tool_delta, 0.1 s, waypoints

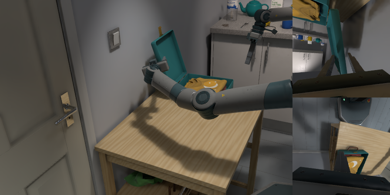R 526 681 1631, -29 94 -18, -44 -30 -85, 0. L 26 613 1568, 15 10 98, -95 30 11, 55. Base. Camera 858, -3 47 88, 100 7 0

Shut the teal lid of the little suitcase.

R500499500500500500501 L500501520499500500497 B501500500
